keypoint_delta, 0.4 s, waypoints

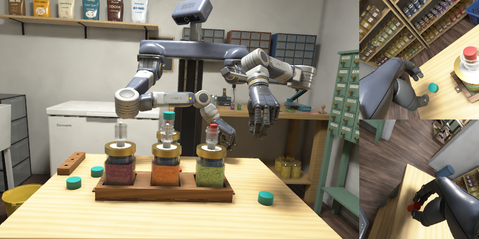R 208 317 999, 0 100 0, 98 0 -22, 14, tips 15 31 124, 24 60 125, 6 60 125, -10 40 60, -21 39 54. L 235 165 707, 0 100 0, -5 0 100, 41, tips 15 -19 124, 24 -75 126, 7 -75 126, -10 -40 66, -21 -39 60. Base. Camera 1187, 1 19 98, 100 -5 0

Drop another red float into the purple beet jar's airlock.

R459457447514501501485501499t500509498i499496499m500496498r500501498l500501497 L500500500t500500500i500500500m500500500r500500500l501500499 B500500500
